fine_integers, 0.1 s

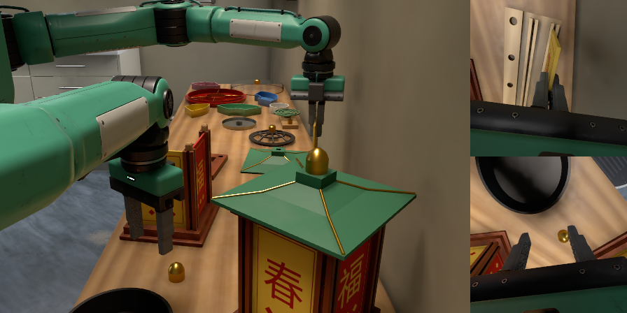R 460 -135 129, 0 1 -100, -77 64 1, 56. L 772 213 186, 3 0 -100, 96 -26 3, 3. Base. Camera 582 -688 472, 1 93 -36, 100 -1 0
45975,-13520,12914,-13314,28441,135,5561,77206,21254,18613,24817,18956,281,323,0,0,0

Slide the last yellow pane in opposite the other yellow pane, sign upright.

45918,-13538,12950,-13312,28434,127,5561,74674,21391,23618,23659,20475,169,0,-12,-3,3
